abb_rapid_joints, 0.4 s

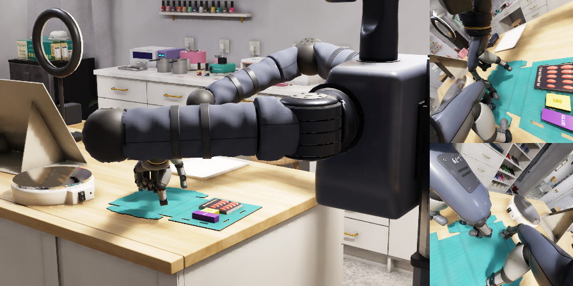R joints 100 22 -114 87 79 -40 38, 609 -10 44, -2 -2 -100, 80 60 -2, 89, tips 15 -5 124, 24 99 126, 6 99 126, -10 40 66, -22 39 59. L joints 89 42 -101 109 62 -45 38, 540 74 34, 4 -3 -100, -75 66 -5, 27, tips 16 -18 106, 16 -76 107, 6 -44 74, -10 -40 66, -22 -39 60. Torso joints 672. Base. Camera -500 1237 538, 59 -78 -23, -80 -60 -2
T_ROB_R: MoveAbsJ [100.3,21.6,-114.0,86.9,78.8,-39.8,37.9], vmax, fine, tool0;
T_ROB_R: g_MoveTo 89.3;
T_ROB_R: Set_thumb [14.6,-5.3,124.3];
T_ROB_R: Set_index [23.9,98.6,125.5];
T_ROB_R: Set_middle [6.4,99.5,125.6];
T_ROB_R: Set_ring [-9.6,40.1,65.7];
T_ROB_R: Set_little [-21.7,39.0,59.1];
T_ROB_L: MoveAbsJ [89.3,42.3,-101.5,108.9,61.9,-44.7,37.9], vmax, fine, tool0;
T_ROB_L: g_MoveTo 27.3;
T_ROB_L: Set_thumb [15.8,-17.8,106.5];
T_ROB_L: Set_index [16.2,-76.4,107.1];
T_ROB_L: Set_middle [6.4,-43.9,74.3];
T_ROB_L: Set_ring [-9.8,-40.4,65.8];
T_ROB_L: Set_little [-21.5,-38.8,60.0];
Set_torso [672.5];
Set_base [0.0,0.0,0.0];

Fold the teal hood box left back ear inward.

T_ROB_R: MoveAbsJ [98.2,20.6,-113.8,83.5,80.8,-38.1,32.8], vmax, fine, tool0;
T_ROB_R: g_MoveTo 89.5;
T_ROB_R: Set_thumb [14.7,-4.7,124.3];
T_ROB_R: Set_middle [6.4,99.0,125.8];
T_ROB_R: Set_ring [-9.7,40.1,65.4];
T_ROB_R: Set_little [-21.5,39.0,59.2];
T_ROB_L: MoveAbsJ [87.6,41.9,-102.0,108.5,59.3,-43.5,39.1], vmax, fine, tool0;
T_ROB_L: g_MoveTo 27.0;
T_ROB_L: Set_thumb [15.8,-17.8,106.4];
T_ROB_L: Set_index [16.0,-76.4,107.0];
T_ROB_L: Set_middle [6.4,-44.0,74.3];
T_ROB_L: Set_ring [-9.8,-40.4,65.7];
T_ROB_L: Set_little [-21.3,-38.8,60.1];
Set_torso [671.6];
